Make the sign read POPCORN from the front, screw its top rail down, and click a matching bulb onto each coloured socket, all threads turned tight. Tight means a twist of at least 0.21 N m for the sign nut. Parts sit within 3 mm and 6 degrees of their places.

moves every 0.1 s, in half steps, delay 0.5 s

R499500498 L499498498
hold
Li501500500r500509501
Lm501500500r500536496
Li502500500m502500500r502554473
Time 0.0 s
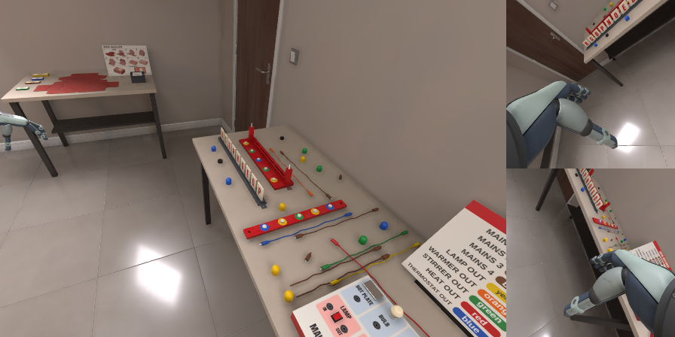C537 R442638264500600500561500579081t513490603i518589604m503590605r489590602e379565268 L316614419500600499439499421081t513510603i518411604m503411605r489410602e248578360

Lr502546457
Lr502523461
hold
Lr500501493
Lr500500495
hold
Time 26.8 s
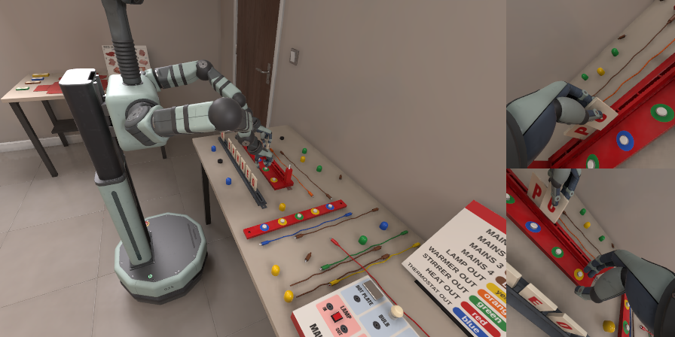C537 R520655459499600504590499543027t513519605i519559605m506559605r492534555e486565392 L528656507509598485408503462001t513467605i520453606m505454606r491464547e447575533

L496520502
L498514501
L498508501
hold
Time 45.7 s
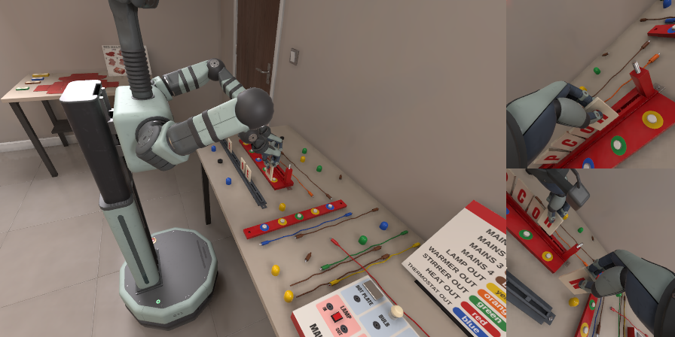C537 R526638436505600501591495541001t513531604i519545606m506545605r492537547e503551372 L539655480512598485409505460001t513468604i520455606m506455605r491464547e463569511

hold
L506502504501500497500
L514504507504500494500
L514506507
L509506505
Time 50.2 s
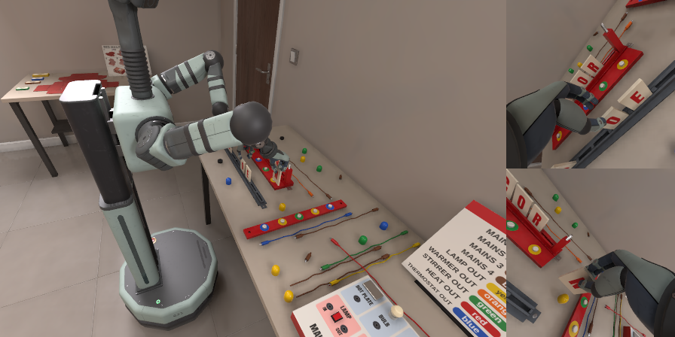C537 R533638429505600501591495541001t513531604i521545606m506545605r492537547e502555361 L500656476500600499409499460026t512480605i520442606m506442605r491466556e461559507

hold
hold
R500502511 L497504499t500497500i500504500m500501500
R504508524 L499512498t500494500i500507499m500505500
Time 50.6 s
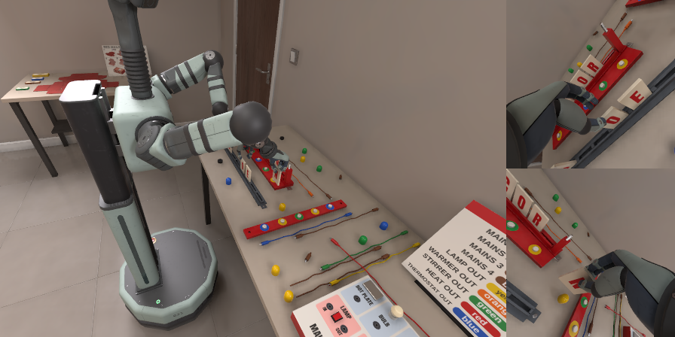C537 R533638429505600501591495541001t513531604i521545606m506545605r492537547e502555361 L500656476499600499409499460026t512480605i520442606m506442605r491466556e461559508

R506514534 L500524500
R508516540 L498532501t500495500i500507500m500505500
R509516546 L498534501499498498500t500495500m500505500
R508516551 L497532499t500495500i500505500m500505500
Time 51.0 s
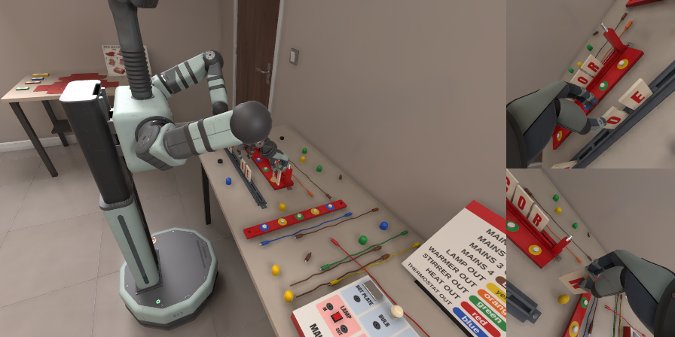C537 R533638429505600501591495541001t513531604i521545606m506545605r492537547e503555363 L500656477500600499409499460026t512480605i520442606m506442605r491466556e461559507

R508518551502498499500 L498524501t500495500i500506500m500505500
R508518551e515522550 L497516499t500495500i500506500m500505500
R508518551e513522551 L497508499t500495500i500505500m500505500
R508516551e510518554 Lt500499500i499501499m500505500
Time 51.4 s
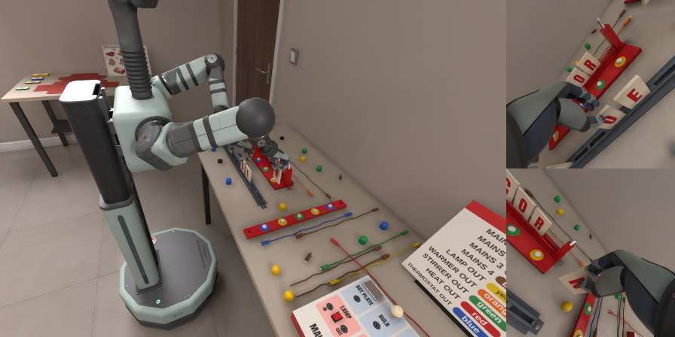C537 R535641436505600501591495541001t513531604i521545606m506545605r492537547e506556372 L500661476500600499409499459014t512474605i520449606m506447605r491466556e463563506

R506514552e506518556 L496500502t500497499i499504499m500501500
R506514552e503518555 Lt501491497i498507498m499502499r500500499
R506514550e502520551 Lt502484494i498507497m499503497r500500497
R507512547 L498496501t502481493i498508497m499505497
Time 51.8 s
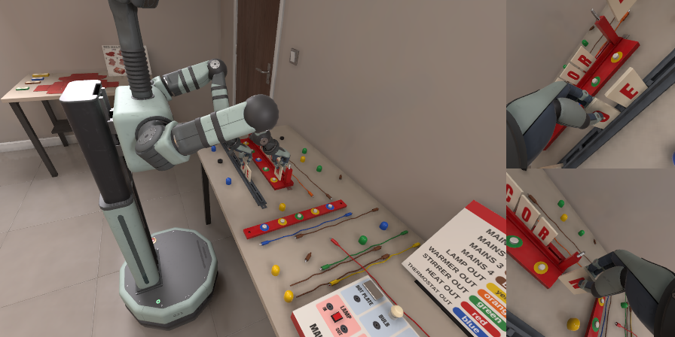C537 R538646447505600501591495541001t513531604i521545606m506545605r492537547e508559383 L500666476500600498409500459004t512470605i521454606m506453605r491466556e465567505

R509516537 L498476501t502483494
R511520526 L498454505i498510496r500500498
R511520515 L503448523i497510496m500506497r500500498
R509516507 L508452544e466474553
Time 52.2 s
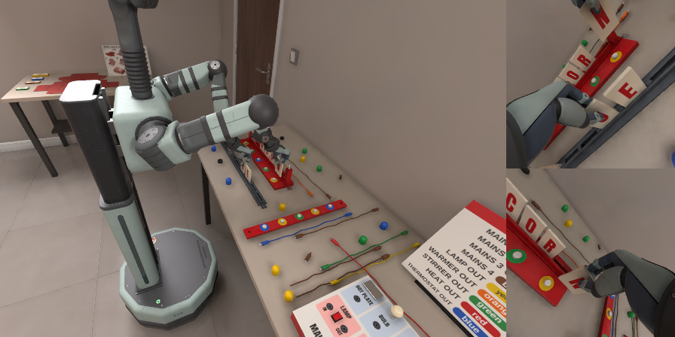C537 R540649458506600501591494541001t513531604i521545606m506545605r492537547e509562395 L500666476500600498409500459002t512470605i520456606m505455605r491466555e465567505

R504508505 L515460572502500499500i497508497r500500498e455484575
Ri498493497 L522468595501500497500
L524476605501500497500
R497498499 L523482607501500497500m499507496r500499498
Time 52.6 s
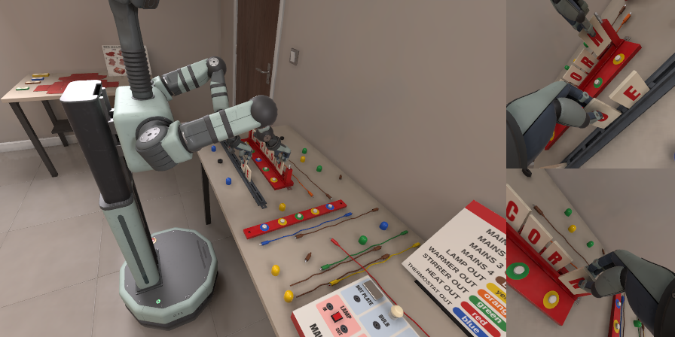C537 R543653466506600501591494541001t513531604i521545606m506545605r492537547e509566401 L501660477500600498409500459001t512469605i521456606m505454605r491466552e461561508

L525490607503502497500
L525494607502502495500
L526502604
L525512600501500497500t503484494r500499499
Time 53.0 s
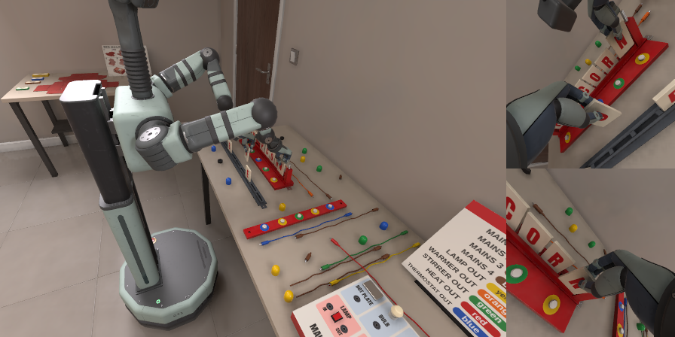C537 R544655467506600501591494541001t513531604i521545605m506545605r492537547e510567402 L505652494501600499409501459001t511469605i521456606m506454605r491466550e450558525

L520524578
L513528551
L505518522502500499500
L500504504
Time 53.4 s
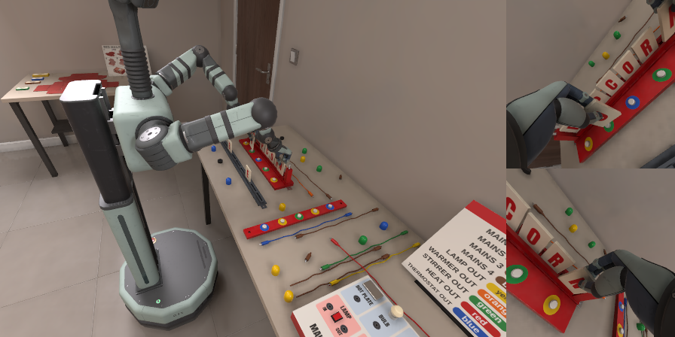C537 R544655467506600501591494541001t513531604i521545605m506545605r492537547e510567401 L511651518504600500409504459001t511469605i521456606m506454605r491465548e438561538

hold
hold
hold
hold
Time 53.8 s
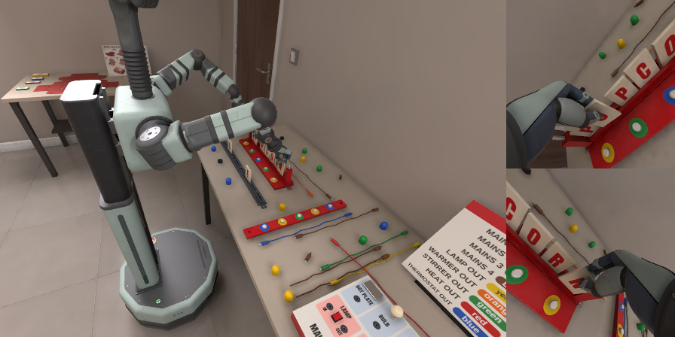C537 R544655467506600501591494541001t513531604i521545605m506545605r492537547e510567401 L515656533505600501409505459001t512469605i521456606m506454605r491464547e437566541

R500500496 L498498496
hold
R498498496 L498498496
hold
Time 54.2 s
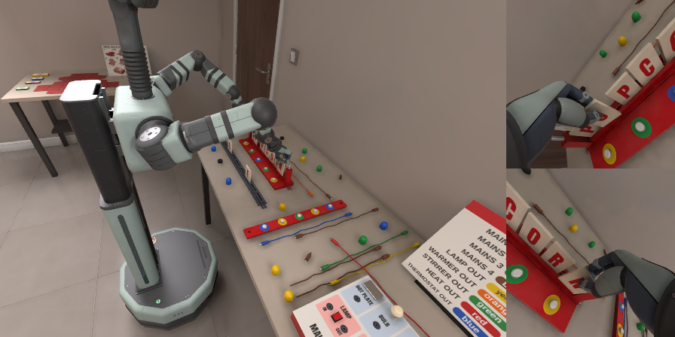C537 R544655467506600501591494541001t513531604i521545605m506545605r492537547e510567401 L515656533506600501409505459001t512469605i521456606m506454605r491464547e437566541

hold
R509500507492500501500 L512500502494488500500
R518504512486500502500 L521500504488476503500t504484495r500500499
R518506512489502500500 L519502505493482503500
R511504506 L512506504498492501500
R504508500500500500500 L503510501
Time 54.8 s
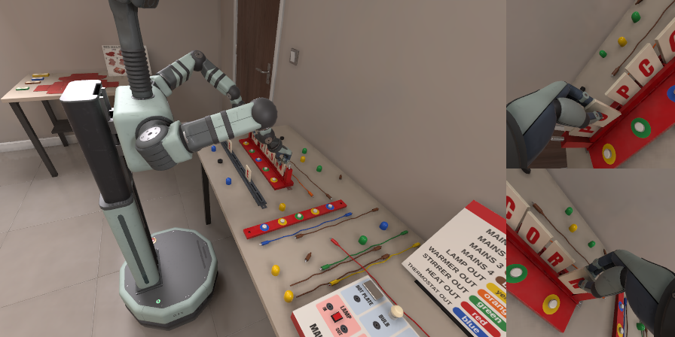C537 R544655466506600501591494541001t513531604i521545605m506545605r492537547e510567401 L515656533506600501409505459001t512469605i521456606m506454605r491464547e437566541

R499514498 L499514498e504522505
R497520497 L499518498e506524504
R497520499 L498518501e508514499
R500514500 L497516499
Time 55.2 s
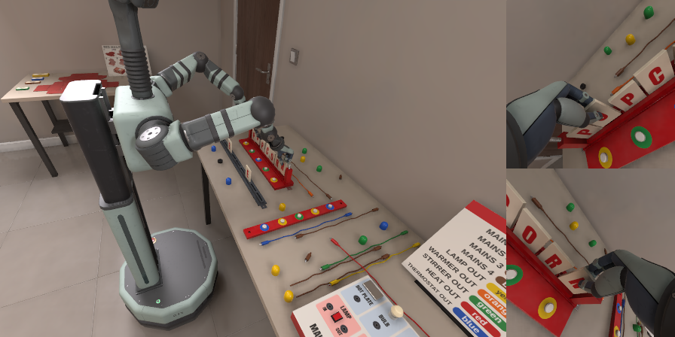C537 R548657469505600494591498541001t513531604i521545605m506545605r492537547e509569407 L519657534504600496414501449001t512469605i521456606m506454605r491464547e441567539

R499508498 L498514496
R499504498t502513496m498493496 L498512494
hold
hold
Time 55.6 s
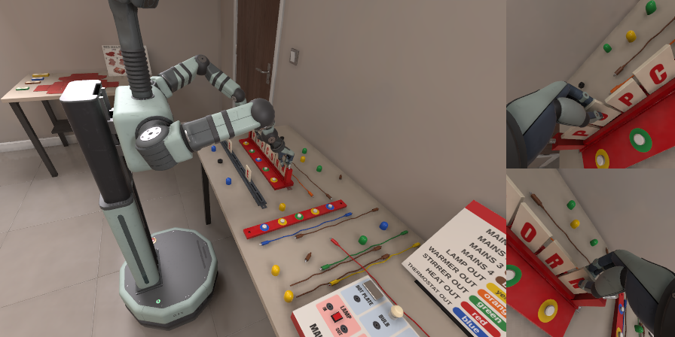C537 R548660468505600494591498541001t513531604i521545605m506545605r492537547e509571408 L520660534505600497414502448001t512469605i521456606m506454605r491464546e442570539

Lt505484494
hold
L499504492
L499492492
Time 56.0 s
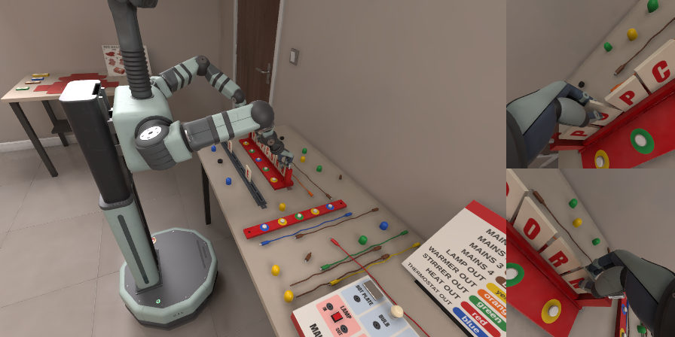C537 R548662469505600494591498541001t513531604i521545605m506545605r492537547e509572408 L520661535505600497414502448001t511468605i521456606m506454605r491464546e442571539

Ri497493497m500494497 L499480492
L498472496
L492474497
L481484491
